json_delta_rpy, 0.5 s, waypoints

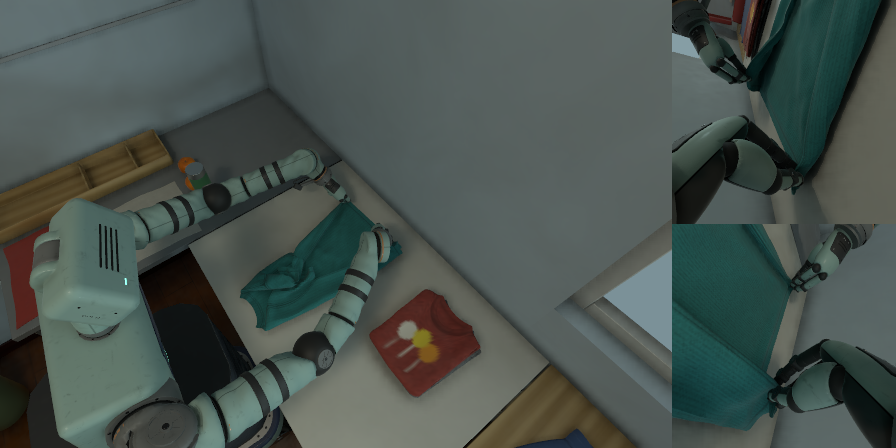R 754 -15 53, 48 -19 -86, 34 94 -2, 0, tips 14 37 104, 19 48 105, 3 37 105. L 744 210 25, 43 9 -90, -21 98 0, 0, tips 12 -30 106, 15 -42 105, 5 -40 107. Base. Camera 347 -417 980, 28 49 -83, 84 -54 -3

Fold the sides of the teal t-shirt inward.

{"right": {"position": {"x": 1.7, "y": 25.0, "z": -22.0}, "rotation": {"roll": -2.9, "pitch": -2.0, "yaw": -1.8}, "thumb": {"thumb_x": -0.2, "thumb_y": 16.6, "thumb_z": -7.4}, "index": {"index_x": -1.3, "index_y": -9.2, "index_z": -3.5}, "middle": {"middle_x": 1.1, "middle_y": -4.9, "middle_z": -3.3}}, "left": {"position": {"x": 0.1, "y": -0.2, "z": -0.1}, "rotation": {"roll": 0.0, "pitch": 0.3, "yaw": 0.2}, "thumb": {"thumb_x": 2.4, "thumb_y": -21.6, "thumb_z": -8.0}, "index": {"index_x": 1.6, "index_y": 11.5, "index_z": -4.6}, "middle": {"middle_x": -0.7, "middle_y": 7.3, "middle_z": -4.2}}}
